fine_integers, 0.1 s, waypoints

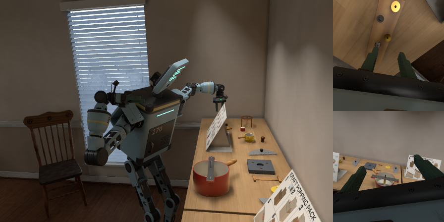R 254 -320 525, 81 59 -7, 57 -74 35, 110. L 64 846 158, 1 -1 -100, -50 -87 0, 46. Base. Camera 1270 -1265 838, -64 72 -27, 76 65 -5
25448,-32041,52491,-19152,-10283,-20074,11000,6439,84623,15839,30294,-8052,143,4577,0,0,0

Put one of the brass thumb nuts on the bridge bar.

25533,-31958,52463,-19164,-10230,-20072,11000,6439,84623,8839,29892,-8619,846,4577,-2,-20,-4
